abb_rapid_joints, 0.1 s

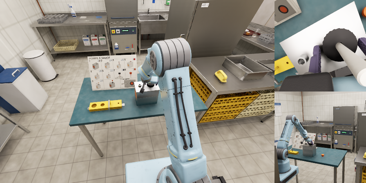R joints -10 34 -6 103 -24 21 31, 649 25 1035, 44 -12 -89, -24 -97 1, 71. Torso joints 587. Base. Camera 21 174 1578, 71 -9 -70, -13 -99 0
MoveAbsJ [-10.1,33.7,-6.4,103.3,-24.1,21.2,30.8], vmax, fine, tool0;
g_MoveTo 70.7;
Set_torso [587.1];
Set_base [0.0,0.0,0.0];

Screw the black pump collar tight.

MoveAbsJ [2.1,32.3,6.4,106.1,-21.3,17.9,11.8], vmax, fine, tool0;
Set_base [0.0,0.1,0.0];
